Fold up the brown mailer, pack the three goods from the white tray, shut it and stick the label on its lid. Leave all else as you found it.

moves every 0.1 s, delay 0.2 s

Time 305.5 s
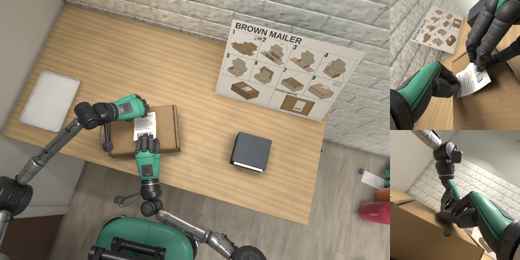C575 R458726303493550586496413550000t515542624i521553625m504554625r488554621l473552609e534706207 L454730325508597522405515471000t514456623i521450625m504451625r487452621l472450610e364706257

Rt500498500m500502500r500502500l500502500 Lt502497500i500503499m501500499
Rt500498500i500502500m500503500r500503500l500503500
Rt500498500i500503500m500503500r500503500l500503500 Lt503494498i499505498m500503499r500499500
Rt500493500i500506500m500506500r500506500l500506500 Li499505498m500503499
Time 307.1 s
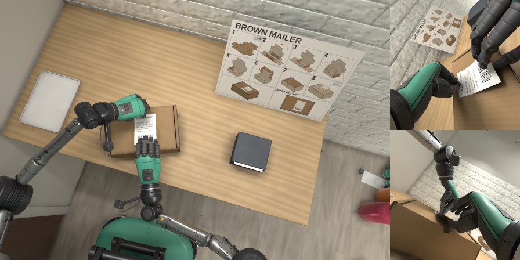C575 R458726298493550586496413550017t515530624i521562626m504562625r487563622l473565609e536706204 L454730325508597522405514471000t513455623i522451625m504450625r488449621l472447610e364706257

R505497483 Lt503493498i499505498m501502499
R510494483e512491487 Lt503492497
R522490486e518483481 Lt503488495i498507497m500504498
R534485491 Li499508497
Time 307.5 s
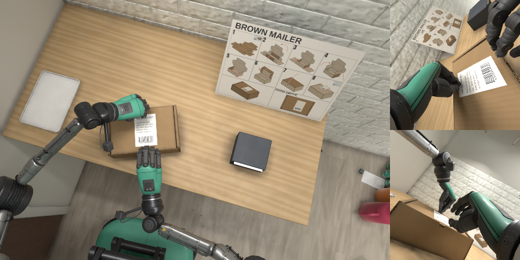C575 R461725290493550586496413550016t515531624i521562626m504562625r487563622l473565609e540705199 L454730325508597522405515471000t513455624i522450626m504449626r488449621l472447610e364706257

R541483494 L498505501t503487495
R540483496 L499501500
R528488498 L500495494t503489496i498508497
R515493499 L501491487t503491496m501504498
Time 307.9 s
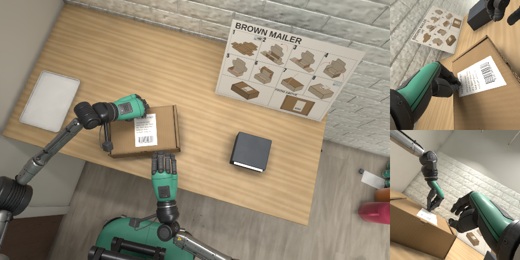C575 R476718286493550586496413550016t515531624i521562626m504562625r487563622l473565609e549695186 L454730325508597521405514471000t513454623i522449626m503449626r488449621l472447610e364705257

R505497499 L502493481i498508497
L503500477
L502508483t503487495i499509496
L501512492t503488495
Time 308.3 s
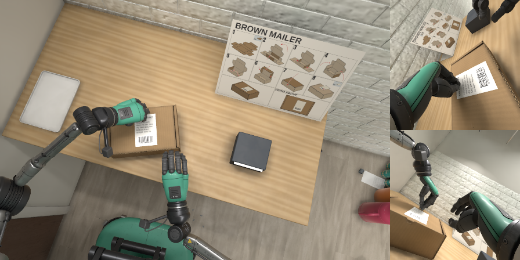C575 R480716286493550586496413550016t515531624i521562626m504562625r487563622l473565609e551693183 L455728318507597521405513471000t513455623i521449626m504449625r488449621l472447610e361707256

L500509498t502495498i500505498m500502499
R500500500 Lt502500500i501502500m500501500
L500499499
L501494495
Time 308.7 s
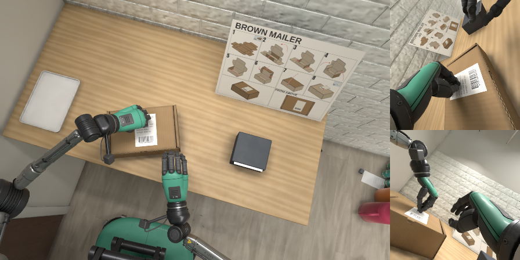C575 R480716286493550586496413550016t515531624i521562626m504562625r487563622l473565609e551693183 L455730316508597522405514471000t513456623i521449626m504449626r488449621l472447610e360708255

L502491487t501499499i500502499
L502492479e491499499
L502500478
L502506482
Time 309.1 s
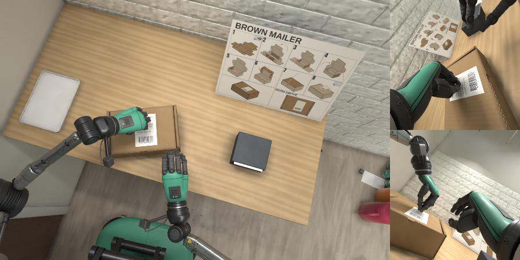C575 R480716286493550586496413550016t515531624i521562626m504562625r487563622l473565609e551693183 L455728311507597521405513471000t514457623i522449626m504450626r488449621l472447610e358708254

L502510490
L501510496m500501499
L500505500i500501500
L500498500
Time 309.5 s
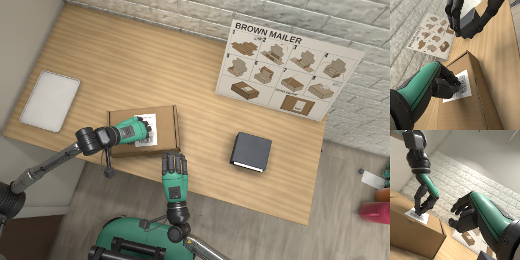C575 R480716286493550586496413550016t515531624i521562626m504562625r487563622l473565609e551693183 L456730306507597521405514471000t513457623i522449625m504450626r488449621l472447610e357710253

L500489500
L501480500
L500484500
L500493500
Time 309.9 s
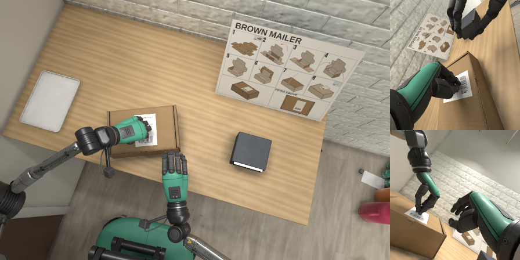C575 R480716286493550586496413550016t515531624i521562626m504562625r487563622l473565609e551693183 L456727306507598521405513471000t514457623i522449626m504450625r488449621l472447610e357708254

hold
hold
R521496510491501499500t500497501i500503500m500503500r500503500l500503500 L484486491t501499500r500499500
R542492519483502498500t500491501i500509500m500509500r500509500l500509500 L467473483500499500500t500509502i500492502m500491502r499490502l498491502
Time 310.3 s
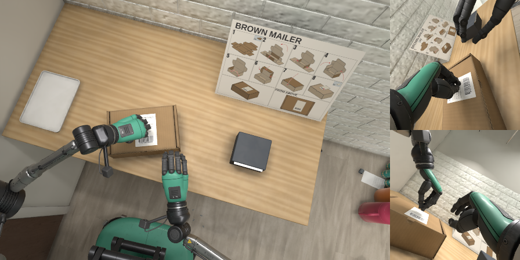C575 R480716286493550586496413550016t515531624i521562626m504562625r487563622l473565609e551693183 L456725306507597521405513471000t514457623i522449626m504450625r488449621l472447610e357708254

R551487521480503498500t500486500i500514500m500514500r500514500l500512500 L455472482497495498500t500527502i502475502m499477502r499477502l498479503
R548488519481503499500t500484500i500517500m500517500r500515500l500515500 L450480485494491497500t500537500i501466500m500468500r500467500l499467500
R536490515485502499500t500483500i500517500m500517500r500517500l500517499 L446489490490487496500t501530499i499472498m501477499r501476499l501476498
R523493510491501500500t500487500i500513500m500513500r500513500l500511499e501486499 L444495494488484495500t501516499i498483498m501483499l501487497
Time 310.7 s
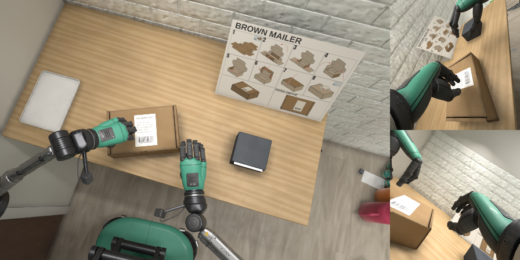C575 R499713293497571571497429570044t515518625i521576626m504576626r487577622l473578610e554683177 L439715299508598518408515464038t514481625i523426628m503428627r487427623l470425612e343705250

R511497505496501500500e501492500 L442498496487483495500i499494499m500491499r500493499l502493498
Rl500501500 L441498496487482495500t500501500
L441498495487482495500i499500499e456478464
Rt500499500 L445498495488483495500
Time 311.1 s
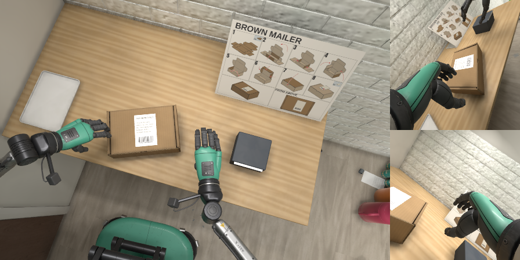C575 R505712296497576565498435576069t515505625i521589626m504589626r487589622l473589609e555679176 L416714297513599504421513441071t515496624i522411626m504411625r488411622l473411609e324702238

Rl500501500 L465498497493489497500
Rl500502500 L487499499497496499500
hold
hold
